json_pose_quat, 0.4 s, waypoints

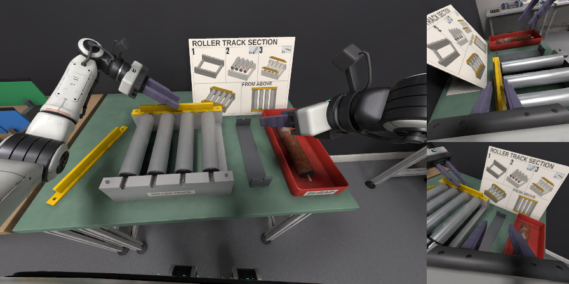R 485 -153 976, 69 32 -65, 43 -90 0, 61. L 622 158 928, 8 -78 -63, -99 -10 0, 32. Base. Head 2 49. Camera 148 3 1253, 66 3 -75, 4 -100 0
{"right": {"position": [0.485, -0.153, 0.976], "rotation": [0.089, -0.887, -0.199, -0.406], "gripper": 0.061}, "left": {"position": [0.622, 0.158, 0.928], "rotation": [0.289, 0.669, -0.605, 0.322], "gripper": 0.032}, "base": [0.000, 0.000, 0.000], "head": [0.038, 0.850]}

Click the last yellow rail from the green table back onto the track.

{"left": {"position": [0.593, 0.207, 0.958], "rotation": [0.259, 0.720, -0.547, 0.340], "gripper": 0.040}, "base": [0.000, 0.000, -0.001], "head": [0.042, 0.850]}
